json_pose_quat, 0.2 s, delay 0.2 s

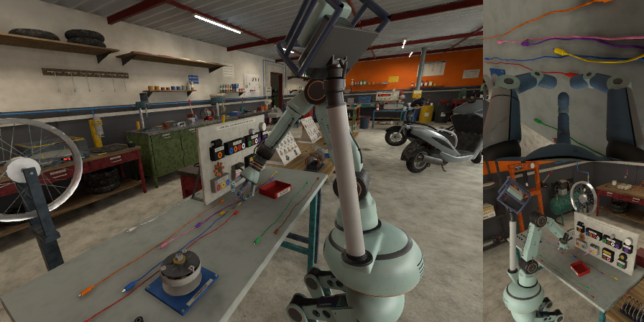R 407 173 884, 28 54 -80, -38 -70 -61, 22, tips 0 -19 133, 16 9 133, -17 10 133. Base. Camera -240 876 1333, 63 -72 -28, -76 -65 -5
{"arm": {"position": [0.407, 0.173, 0.884], "rotation": [0.311, -0.919, 0.230, -0.076], "gripper": 0.022, "thumb": [0.000, -0.019, 0.133], "index": [0.016, 0.009, 0.133], "middle": [-0.017, 0.010, 0.133]}, "base": [0.000, 0.000, 0.000]}

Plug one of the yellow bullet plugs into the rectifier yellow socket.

{"arm": {"position": [0.437, 0.204, 0.848], "rotation": [0.312, -0.929, 0.187, -0.067], "thumb": [0.000, -0.020, 0.133], "index": [0.017, 0.010, 0.132]}}
